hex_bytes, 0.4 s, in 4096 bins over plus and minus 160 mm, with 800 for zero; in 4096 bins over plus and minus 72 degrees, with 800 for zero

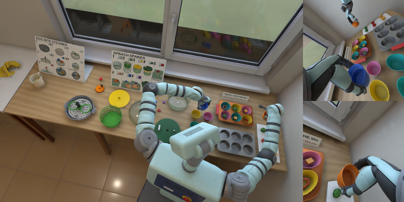R 837 1182 603, 1 100 -4, 82 1 57, 58, tips 13 5 104, 18 76 105, 3 75 105. L 399 1181 674, 0 100 0, -95 0 -33, 61, tips 12 -4 105, 17 -81 107, 4 -76 106. Base. Camera 1354, 3 86 51, 100 -3 0

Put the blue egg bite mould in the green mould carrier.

80080080080080080076C8008008008008008008008008008008008008008008006CF8008008008008008008008008006FEBE4800
